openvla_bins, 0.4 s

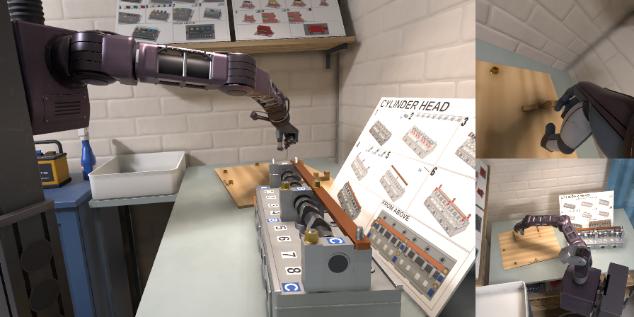R 165 -28 1092, 6 98 21, 55 -20 81, 13, tips 14 21 91, 15 57 92, 5 36 62, -8 34 56, -18 33 50. Base. Camera 294, -5 -98 -21

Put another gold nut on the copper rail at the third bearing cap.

128 128 128 128 128 128 41 128 128 128 128 128 128 128 128 128 128 128 128 128 128 128 128 128 163
